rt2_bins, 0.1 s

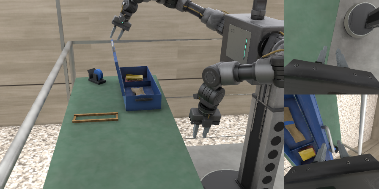R 696 -463 382, 45 -4 -89, 89 -3 46, 36. L 436 346 162, 5 -21 -98, -99 10 -7, 30. Base. Camera 842 1272 786, -16 -90 -41, -98 18 0

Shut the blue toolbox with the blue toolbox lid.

0 131 128 122 128 128 128 172 128 128 128 128 128 128 186 128 128 128
